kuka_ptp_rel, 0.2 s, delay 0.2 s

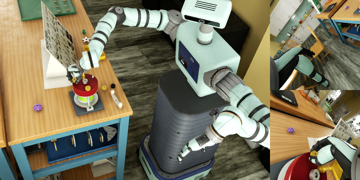R joints 109 37 -94 71 113 -113 151, 633 -138 152, 0 1 -100, 53 -85 -1, 14, tips 13 28 103, 21 50 104, 6 59 106. L joints -27 83 65 123 121 -100 53, 358 450 247, 0 0 -100, -100 0 0, 81, tips 13 10 103, 18 -89 104, 3 -90 105. Torso joints 215. Base. Camera 841 876 1188, -32 -61 -73, -92 39 8

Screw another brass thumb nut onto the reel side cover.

R: PTP_REL {A1 -4.38, A2 7.68, A3 6.68, A4 11.47, A5 -15.03, A6 11.02, A7 -20.35}
R: GRIP(23.0)
R: SET_thumb({thumb_x 0.0, thumb_y -1.2, thumb_z 0.6})
R: SET_index({index_x 0.3, index_y 1.5, index_z 0.0})
R: SET_middle({middle_x 0.8, middle_y 2.3, middle_z -0.2})
L: PTP_REL {A1 0.15, A2 0.16, A3 -0.54, A4 -0.42, A5 -0.25, A6 0.36, A7 -0.38}
SET_base({forward 0.0, left -0.1, turn_left -0.05})
